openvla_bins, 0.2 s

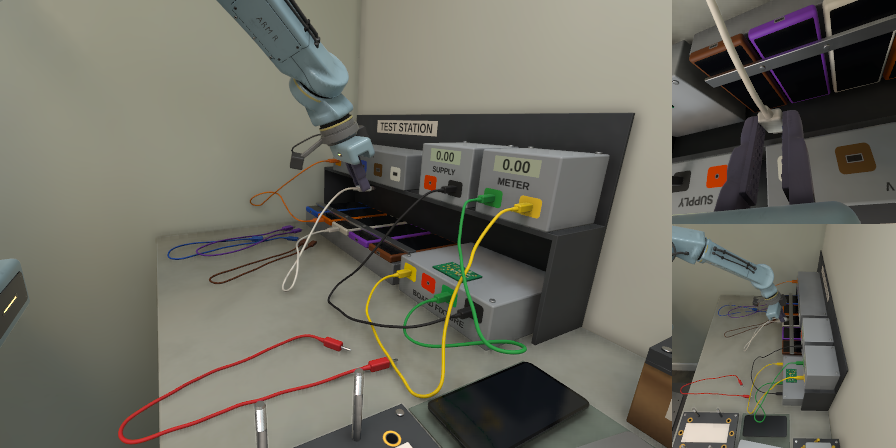R 45 -79 661, 38 84 38, -32 -27 91, 15. Base. Camera 275, 2 -96 -28

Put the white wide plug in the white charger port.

141 114 128 128 109 123 0 128 128 128
